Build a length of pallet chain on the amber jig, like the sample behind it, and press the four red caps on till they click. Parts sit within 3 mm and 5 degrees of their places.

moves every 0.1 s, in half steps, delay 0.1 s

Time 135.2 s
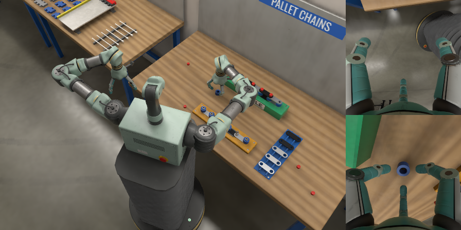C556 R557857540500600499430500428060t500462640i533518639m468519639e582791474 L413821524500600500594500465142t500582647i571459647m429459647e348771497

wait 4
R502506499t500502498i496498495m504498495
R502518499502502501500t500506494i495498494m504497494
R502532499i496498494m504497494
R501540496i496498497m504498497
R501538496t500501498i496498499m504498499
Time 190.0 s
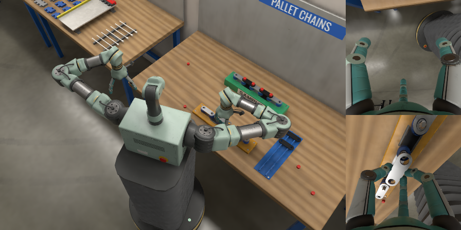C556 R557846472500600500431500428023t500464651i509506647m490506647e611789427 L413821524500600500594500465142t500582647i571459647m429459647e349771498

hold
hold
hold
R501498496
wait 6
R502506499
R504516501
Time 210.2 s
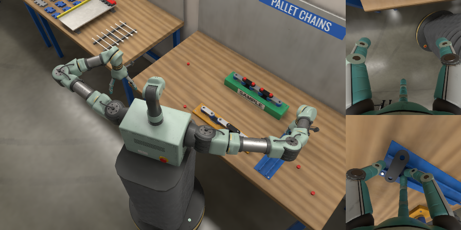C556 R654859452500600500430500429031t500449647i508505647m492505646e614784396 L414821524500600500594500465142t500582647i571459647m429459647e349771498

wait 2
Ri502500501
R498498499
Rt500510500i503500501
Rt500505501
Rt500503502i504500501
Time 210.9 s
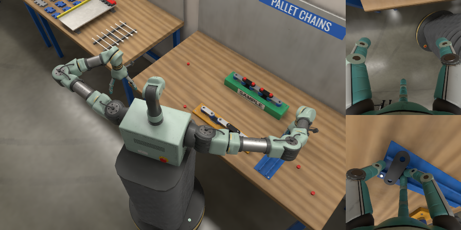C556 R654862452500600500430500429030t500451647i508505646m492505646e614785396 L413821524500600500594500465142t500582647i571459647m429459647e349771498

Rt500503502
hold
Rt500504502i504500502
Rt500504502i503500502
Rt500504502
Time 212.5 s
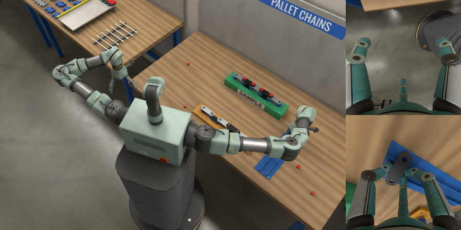C556 R654860452500600500430500429023t500463652i510505647m491505647e614784396 L414821524500600500594500465142t500582647i571459647m429459647e349771498

R432450518i496500500m500501499
R405454524i495501500m500502499
R385462529m500500499
R379468529i497497498m501498499
R375472530i498494497m501495499
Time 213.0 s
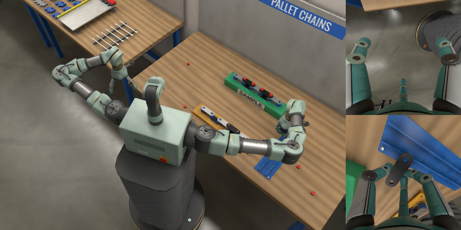C556 R640851456501600500430501429023t500465652i507508648m491507647e614781391 L414820524500600500594500465142t500582647i571459647m429459647e349771498

R374476532
R374478532
R374482532
R374482532
R374484532i504499501m502499500
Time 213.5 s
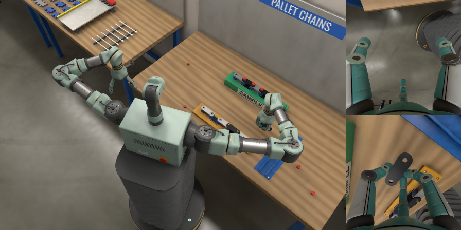C556 R609846463501600500430501429021t500464652i507506646m491505647e614781392 L413821524500600500594500465142t500582647i571459647m429459647e349771498

R374486532i506498501e506504564
R374486532i507497502m503498500e502508578
R376488532i505496501e502510584
R374490532i501496500m502495499
R375494530i496495498m500494498
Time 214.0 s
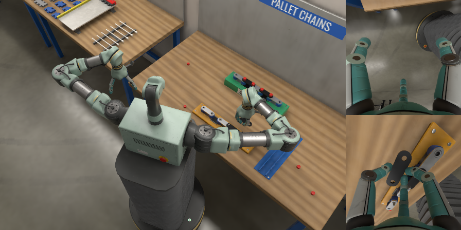C556 R582844471501600500430501429024t500464652i513505648m493506647e615783406 L413821524500600500594500465142t500582647i571459647m429459647e349770498

R375492530
R376494530
R376498530
R385502529
R399508525
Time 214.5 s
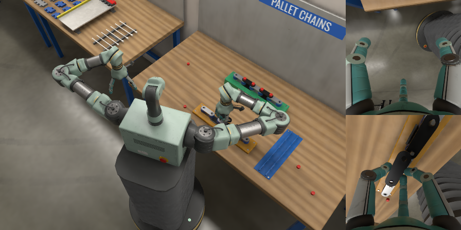C556 R555843478501600500430501429023t500463652i511504648m492504647e610787431 L413821524500600500594500465142t500582647i571459647m429459647e349771498

R428512517
R454512507
R480508503
hold
hold
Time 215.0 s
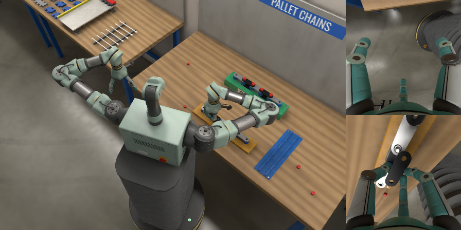C556 R542846481501600500430500429023t500463652i511504648m492504647e603792448 L413821524500600500594500465142t500582647i571459647m429459647e349771498

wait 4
R501498496
hold
R503498497
hold
hold
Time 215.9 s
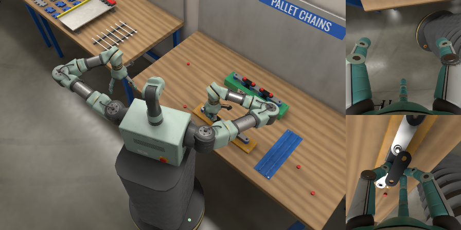C556 R542846481500600500430500429023t500463652i511504648m492504647e603792447 L413821524500600500594500465142t500582647i571459647m429459647e349771498

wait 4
R506498502497502497500
R512498508492502493500
R518500511488502492500
R518500511488502492500
R512500508492502493500
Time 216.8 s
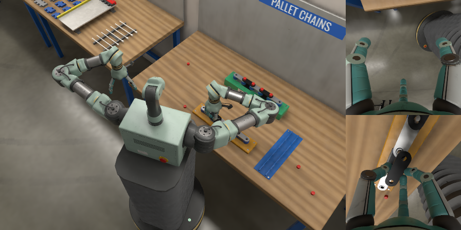C556 R544846482503600496429499430023t500463652i511504648m492504647e603791449 L413821524500600500594500465142t500582647i571459647m429459647e349771498

R507500504
R504504499
R502506499
R501506498
R501506498
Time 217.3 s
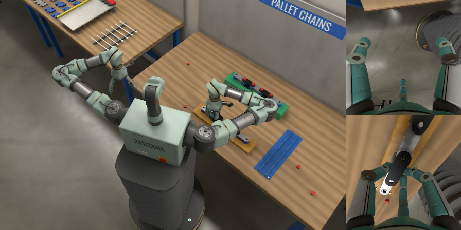C556 R546847483506599492428499430023t500463652i511504648m492504647e602790451 L413821524500600500594500465142t500582647i571459647m429459647e349771498

R499506498
R501508498
R501508498
R501510498
R501510496
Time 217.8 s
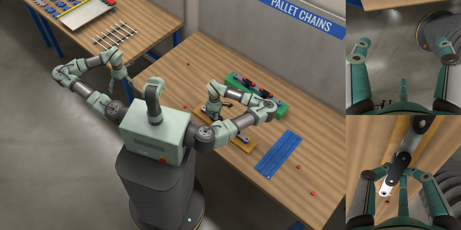C556 R546849483506599492428499430023t500462652i511504648m492504647e602791451 L413821524500600500594500465142t500582647i571459647m429459647e349771498

R501510498
R501506498
hold
hold
Rt500494499i497501499m500500501
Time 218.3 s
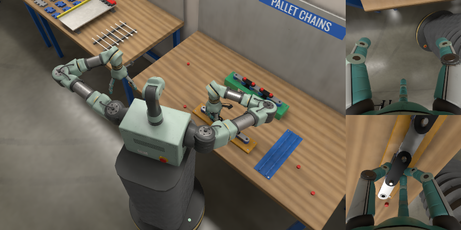C556 R546851483506600492428499430023t500462652i510504648m492504647e601792450 L413821524500600500594500465142t500582647i571459647m429459647e349771498

Rt500492500i496502498m500500501
Rt500491500i495503498m500500499
Rt500490500i498501499
Rt500492499i501500500m499500499
Ri502499501m500499500
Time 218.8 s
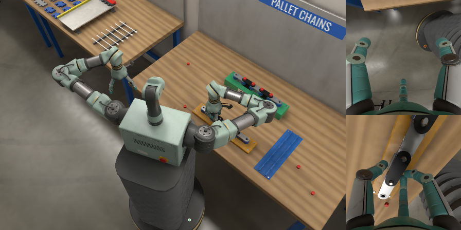C556 R546851483506599492428499430029t500451652i506506646m492505646e601792450 L413821524500600500594500465142t500582647i571459647m429459647e349771498

Rt500495498i502499501
Rt500495498m501498500
Rt500494498m502498500
Rt500495499m502498500
hold
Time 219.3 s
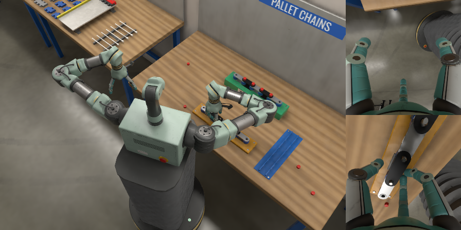C556 R546851483506599492428499430035t500443649i509505647m492504647e601792450 L413821524500600500594500465142t500582647i571459647m429459647e349771498

Rt500498500m501498499
Rm500499499
Rt500508499i507504496m489505494
R501488496t500522491i517509488m475514482
R499476498t500527485i518510489m472516481
R491466504i517509493m483510490
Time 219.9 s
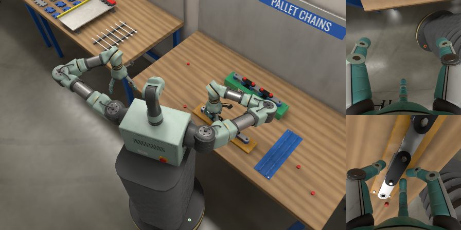C556 R546851483506599492428499430039t500449647i513508643m486507641e601792450 L413821524500600500594500465142t500582647i571459647m429459647e349771498

R479466515i507504495m496503499
R454476535501500502500t500503497m504498503
R432490553503500503500
R414504566505498504500t500500499
R406512571507498504500
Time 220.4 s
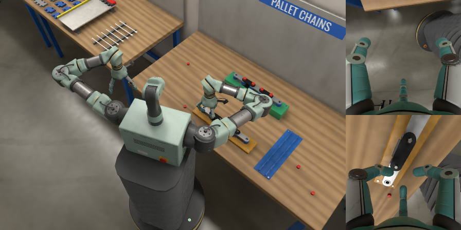C556 R537846490505600493428499430046t500469633i526515633m472516632e597790458 L413821524500600500594500465142t500582647i571459647m429459647e349771498

R404518570507498504500t500500499
R404522570507500506500
R405528568507498504500
R409532567507498504500
R420534560507498504500
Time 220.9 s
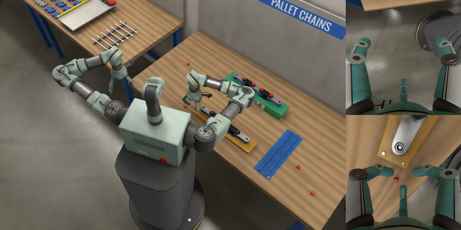C556 R516851506502600497429500429045t500469632i526515633m473515632e580795475 L413821524500600500594500465142t500582647i571459647m429459647e349771498

R435536550
R457530531
R477524516
hold
hold
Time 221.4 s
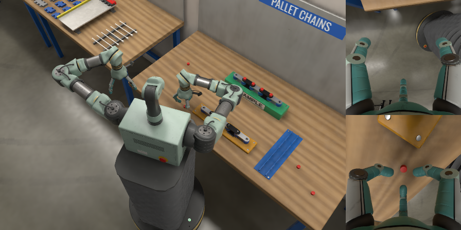C556 R504858515501600499430500429045t500469632i526515633m473515632e567800483 L413821524500600500594500465142t500582647i571459647m429459647e349771498

hold
R501498496502500501500
hold
hold
R502506499t500502500i496498500m503498500
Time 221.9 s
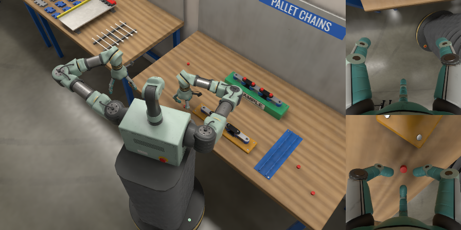C556 R504859515500600500430500429045t500469632i526515633m473515632e567801482 L413821524500600500594500465142t500582647i571459647m429459647e349771498

R502516499499500502500t500503500m504498500
R501530498i496498500m504498500
R501536496t500506500i496498500m504498500
R501534496i496498500m504498500
R501526498i496498500m504498500
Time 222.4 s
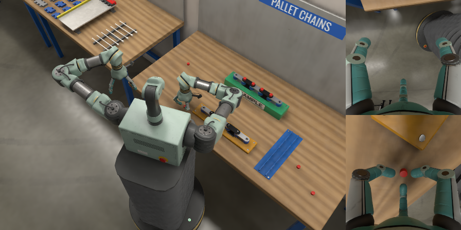C556 R504864515500600500430499429035t500474632i522513633m478513632e566804482 L413821524500600500594500465142t500582647i571459647m429459647e349771498

R501516498t500503500i496497500m504498500
Rt500503500i496497500m504498500
Rt500503500i496497500m504498500
Rt500503500i496498500m504498500
Rt500504500i495498500m504498500
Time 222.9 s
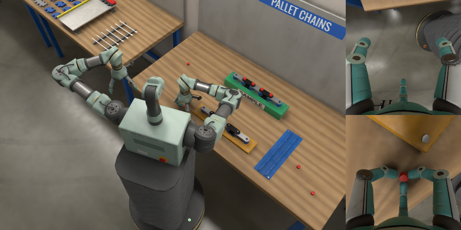C556 R504867515500600500430500429024t500479632i517509633m483510632e566807481 L413821524500600500594500465142t500582647i571459647m429459647e349771498

Rt500504500i495498500m504497500
Rt500504500i496498500m504497500
R501494498t500499500i500499500m500499500
R503486497t500505497i492495494m507496495
R506476493t500511492i485491487m515492487
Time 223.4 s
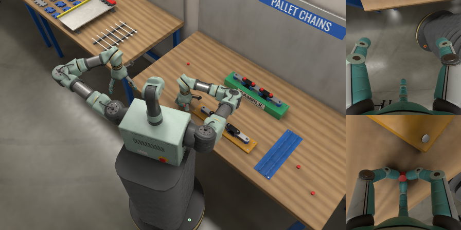C556 R504867515500600500430500429017t500482633i513507633m486508633e566806481 L413821524500600500594500465142t500582647i571459647m429459647e349771498

R523462484t500515489i480489482m520489482
R544452471t500514490i483490485m518490485
R567444457t500513491i485491487m516491487
R584440448t500510493i489493491m513493490
R593444440
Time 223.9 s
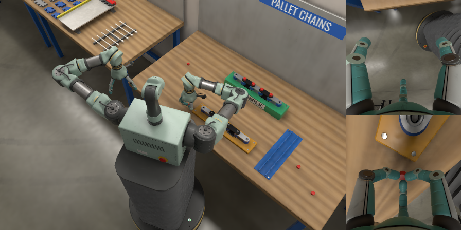C556 R512858510499600500430500429013t500483632i510506631m487507632e573801478 L413821524500600500594500465142t500582647i571459647m429459647e349771498

R597446439i488493490m514493489
R598452437t500512491i486491488m516491487
R599456439t500513490i484490486m518490485
R592468442t500514489m518490484
R580478448
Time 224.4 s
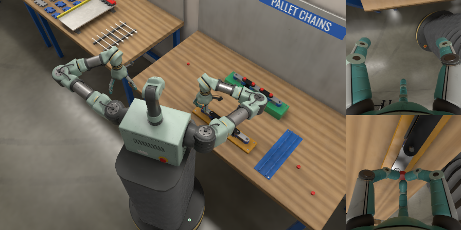C556 R534848497499600500430500429013t500483632i510506631m487507632e592793463 L413821524500600500594500465142t500582647i571459647m429459647e349771498

R557494462i483490486
R534506477
R516508488
hold
hold
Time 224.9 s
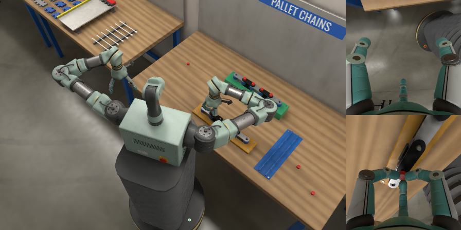C556 R544847491499600500430499429013t500483632i510506631m487507632e601791451 L413821524500600500594500465142t500582647i571459647m429459647e349771498

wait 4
R499500498
R499502498502500501500
R499504498
R499506496
R501508496
